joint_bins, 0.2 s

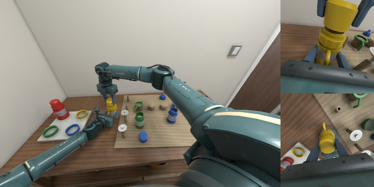R joints 92 23 -92 61 -88 89 95, 593 -159 962, 1 0 -100, -83 -55 -1, 49. L joints 61 6 -92 67 -12 -15 -99, 593 -158 865, 63 -72 -30, -76 -65 -1, 57. Torso joints 387. Base. Head -35 34. Camera 102 -51 1334, 68 -47 -56, -57 -82 0

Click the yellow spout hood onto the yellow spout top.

127 127 128 127 128 127 128 98 128 128 128 128 128 128 128 110 128 128 128 128 128 128
